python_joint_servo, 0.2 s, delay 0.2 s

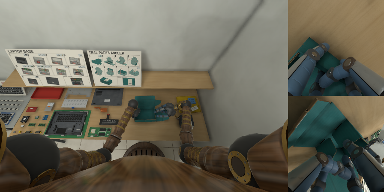R joints 4 0 12 75 46 -91 -114, 498 -151 78, 1 74 -67, -5 67 74, 0, tips 0 29 136, 32 5 190, -1 36 191, -32 4 190. L joints -25 -3 4 87 -7 -82 -65, 493 113 44, 8 9 -99, -5 99 9, 0, tips 0 -32 129, 33 -3 189, -1 -37 191, -32 -3 190. Torso joints 661. Base. Head 0 60. Camera 99 0 1109, 50 0 -87, 0 -100 0
right.servo_j([0.063, 0.002, 0.218, 1.315, 0.796, -1.593, -1.997])
right.gripper.move(0.000)
right.move_thumb(0.000, 0.029, 0.136)
right.move_index(0.032, 0.005, 0.190)
right.move_middle(-0.001, 0.036, 0.191)
right.move_ring(-0.032, 0.004, 0.190)
left.servo_j([-0.443, -0.061, 0.061, 1.524, -0.114, -1.428, -1.128])
left.gripper.move(0.000)
left.move_thumb(0.000, -0.032, 0.129)
left.move_index(0.033, -0.003, 0.189)
left.move_middle(-0.001, -0.037, 0.191)
left.move_ring(-0.032, -0.003, 0.190)
torso.move(0.661)
base.move(0.000, 0.000, 0.000)
head.move(0.001, 1.050)

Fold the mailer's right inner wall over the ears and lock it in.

right.servo_j([0.111, 0.019, 0.262, 1.358, 0.769, -1.701, -2.017])
right.move_thumb(0.000, 0.031, 0.134)
right.move_middle(-0.001, 0.034, 0.190)
left.servo_j([-0.446, -0.055, 0.058, 1.501, -0.126, -1.423, -1.117])
left.move_thumb(0.000, -0.026, 0.140)
left.move_index(0.032, -0.005, 0.189)
left.move_middle(-0.001, -0.034, 0.190)
left.move_ring(-0.032, -0.003, 0.189)
head.move(-0.001, 1.049)
